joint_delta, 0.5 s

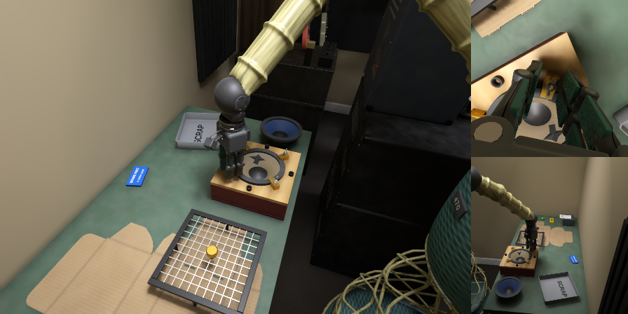R joints 130 12 35 105 -50 -47 7, 708 -30 119, 0 -1 -100, 75 -66 0, 31. Torso joints 592. Camera 487 486 644, 28 -70 -65, -92 -39 2

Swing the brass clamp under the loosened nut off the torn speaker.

R490495493499497512503500
